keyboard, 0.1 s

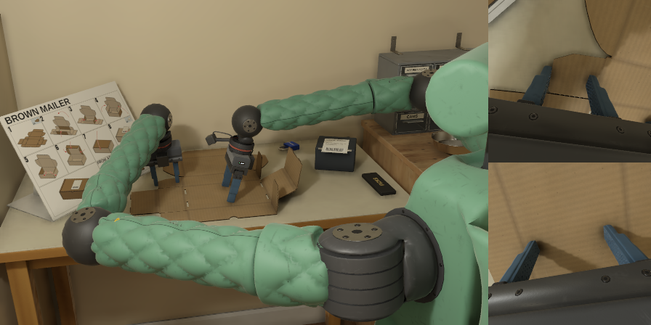R -58 681 1438, -28 96 -5, -17 0 99, 94. L -245 682 1520, 4 97 22, 98 -8 17, 52. Camera 698, -1 38 92, 100 2 0

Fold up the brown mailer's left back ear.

L> d1 r7 l2 x1
